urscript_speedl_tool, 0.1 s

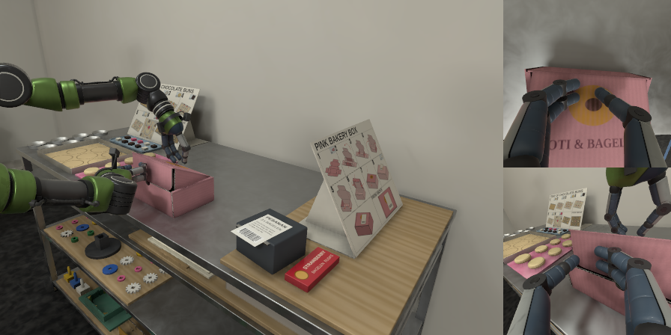R -341 352 905, 13 11 99, 99 0 -13, 22, tips 0 -20 146, 12 19 147, -12 20 147. L -224 345 990, 18 98 8, 76 -9 -65, 21, tips 0 20 146, 12 -19 146, -12 -18 146. Base. Camera 463, 1 35 94, 100 -2 0

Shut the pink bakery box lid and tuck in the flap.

speedl(in_tool([-0.009, -0.007, -0.008, 0.00, 0.00, 0.00]), a=5) # right
rq_move(204) # right
set_thumb([0.000, 0.000, 0.000]) # right
set_index([0.000, 0.000, 0.000]) # right
set_middle([0.000, 0.000, 0.000]) # right
speedl(in_tool([-0.007, 0.000, 0.007, 0.00, 0.00, 0.00]), a=5) # left
rq_move(207) # left
set_thumb([0.000, 0.000, 0.000]) # left
set_index([0.000, 0.000, 0.000]) # left
set_middle([0.000, 0.000, 0.000]) # left
set_base([0.000, 0.000, 0.00])
